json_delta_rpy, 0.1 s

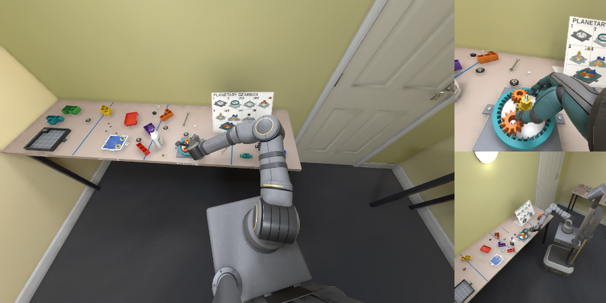R 561 231 48, 36 51 -78, 84 -54 3, 27, tips 13 12 104, 13 66 106, 5 37 61. Base. Camera 10 143 716, 55 -13 -82, -23 -97 0

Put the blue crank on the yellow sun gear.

{"arm": {"position": {"x": -1.0, "y": -1.4, "z": 1.5}, "rotation": {"roll": 0.0, "pitch": 0.0, "yaw": -0.3}, "grip": 0.34}}
